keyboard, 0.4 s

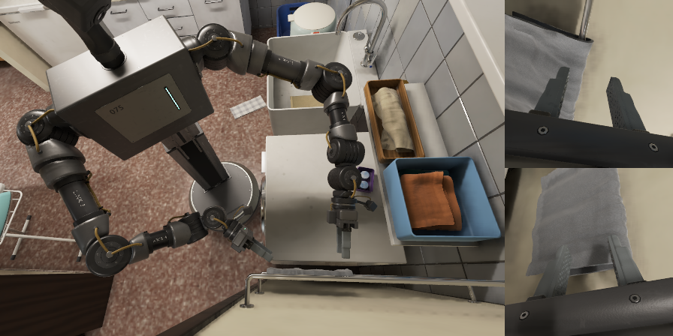R -46 792 41, 80 26 -55, 9 -95 -31, 43. L 172 734 47, -8 31 -95, -1 -95 -31, 44. Base. Camera 1042, -11 91 40, 99 12 0

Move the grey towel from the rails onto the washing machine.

R> d26 r27 s3 k2 l5 z3 L> d2 f21 s16 k2 e1
